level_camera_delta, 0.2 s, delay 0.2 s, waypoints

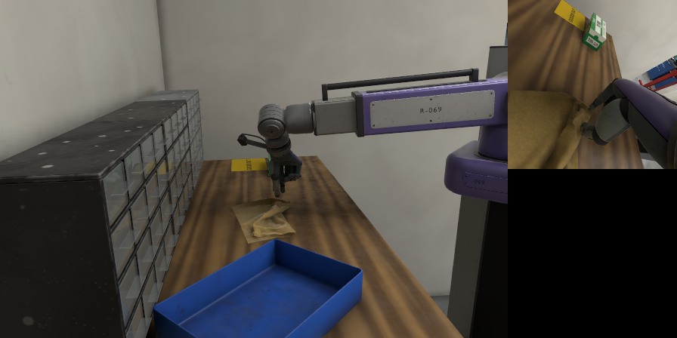R 61 364 1041, -4 100 -8, 40 9 91, 14, tips 15 24 122, 15 70 123, 7 36 86, -9 31 79, -18 32 70. Camera 423, -1 28 96, 100 3 0

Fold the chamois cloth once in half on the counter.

R505508511500505500501t500500500i500500500m500500499r500500498l500500501
